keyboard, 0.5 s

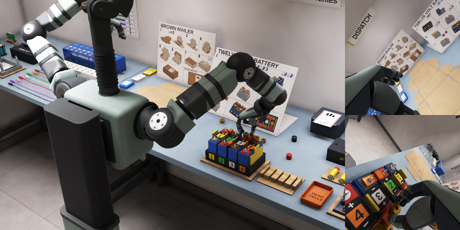R 230 958 1508, 0 100 1, -82 -1 57, 25, tips 13 20 105, 20 59 106, 5 58 105, -8 34 55. L -278 687 1843, 0 100 0, -63 0 -78, 81, tips 13 10 103, 18 -89 104, 3 -89 105, -11 -90 102. Base. Camera 1087, -3 50 87, 100 6 0

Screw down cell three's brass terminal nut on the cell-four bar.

R> d1 w1 q61 x1
